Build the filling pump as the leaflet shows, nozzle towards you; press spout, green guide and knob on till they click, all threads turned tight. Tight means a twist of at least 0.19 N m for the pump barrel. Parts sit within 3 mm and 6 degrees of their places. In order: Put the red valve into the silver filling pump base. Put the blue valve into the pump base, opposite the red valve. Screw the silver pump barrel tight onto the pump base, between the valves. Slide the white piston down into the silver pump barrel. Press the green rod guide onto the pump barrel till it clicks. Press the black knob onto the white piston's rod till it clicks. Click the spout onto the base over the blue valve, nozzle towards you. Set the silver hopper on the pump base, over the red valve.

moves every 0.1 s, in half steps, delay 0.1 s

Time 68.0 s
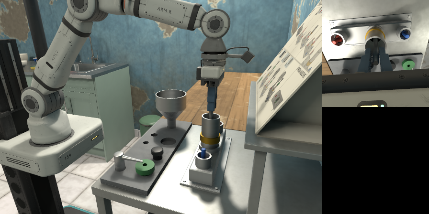C521 R534560400500600500460500408020e448485427

hold
hold
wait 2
R478502505
R454508508
R426516501
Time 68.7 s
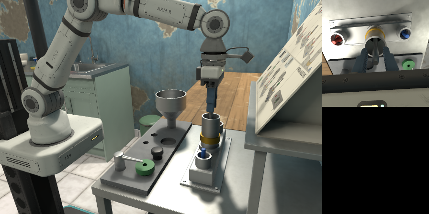C521 R533561400500600500460500408031e447484427

R411528488500500500540
R407540476500500500540
R408546470500500500540
R414550466500500500540
R416554462
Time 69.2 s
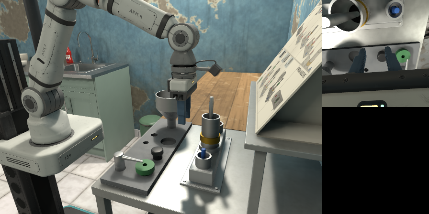C521 R512569397500600500460500408043e432474428

R418556458
R420554458
R426550463
R434544469
R451532478
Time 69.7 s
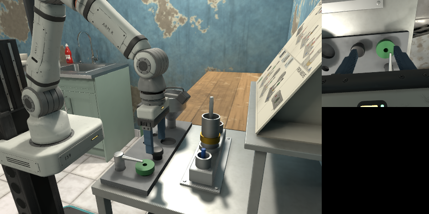C521 R491583387501600500460500408074e425472424

R469520487
R486508495
hold
hold
hold
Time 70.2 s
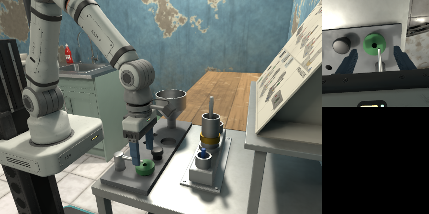C521 R483588383500600500460500408074e423471422

R500508500500490502500
R500516500500478500500
R502520502500470500500
R502518502500466500500
R502518502500466500500
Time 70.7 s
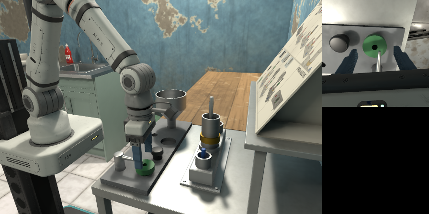C521 R484591383500600500472500404074e424472421

R502520500500468500500
R500526500500478500500
R500532500500488500500
R500528500
R500516500
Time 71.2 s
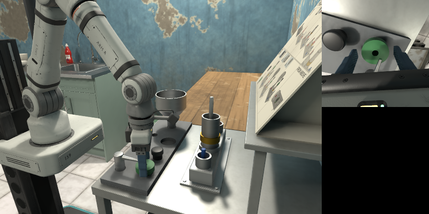C521 R484598384500600500496500400074e428474419

R500508500
R500502500
hold
hold
R500500500500500500460
R500500500500500500460
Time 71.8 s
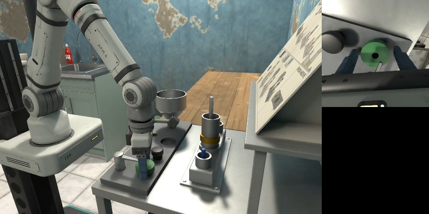C521 R484599384500600500495500400074e429475419

R500500500500500500460
R498498500500500500460
R500500500500500500460
R500500500500500500490
R500500500500500500490
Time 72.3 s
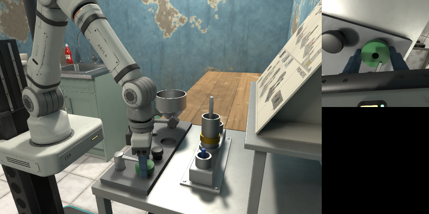C521 R484599384500600500495500400055e429475418

R500500500500500500490
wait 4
R510494500
R524488497
R542484492
R553478487
R564458489
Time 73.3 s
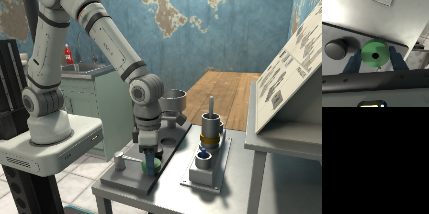C521 R490597382500600500496500400055e431476418

R568436493
R566418501
R560414505500502500500
R557412511
R553410516
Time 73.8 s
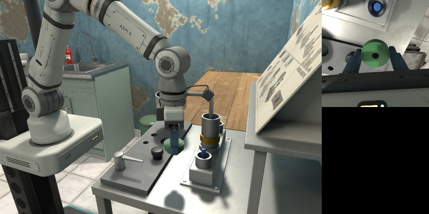C521 R507579382499600500495500400055e434477420

R551410520
R551410522
R553414526500502498500
R554416532
R554424538
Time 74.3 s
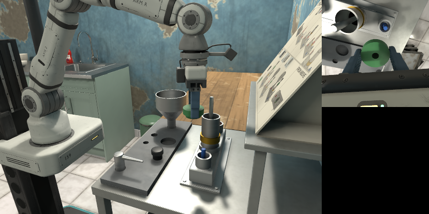C521 R520555388500600500494500400055e437478423

R556438543
R552466544
R542490542
R527506531
R515510517
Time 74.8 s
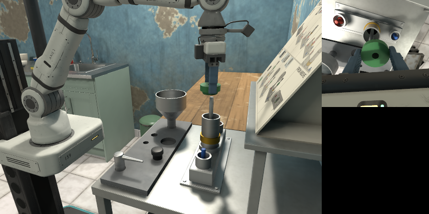C521 R533545398500600500494500400055e444482427

hold
R500502502
hold
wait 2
R500502500
R502506502
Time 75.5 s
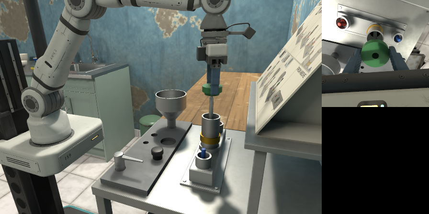C521 R534546400500600500494500400055e446483427

R502510502
R500510500
R500510500
R500510500
R500512500
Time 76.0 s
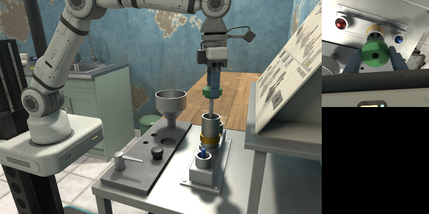C521 R534549400500600500494500400055e446483427

R498510500
R498506500
hold
hold
R500514500
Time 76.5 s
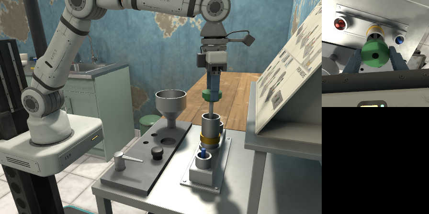C521 R534551400500600500494500400055e446483427

R500530500
R500544500
R500548500
R498542500
R498534500
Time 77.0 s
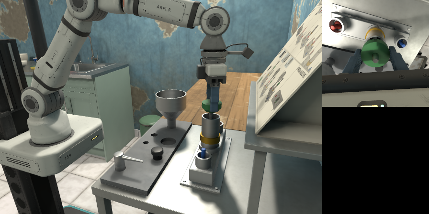C521 R534560400500600500494500400055e447484427

R500526500
R500524500
R500522500
R498522500
R498528500
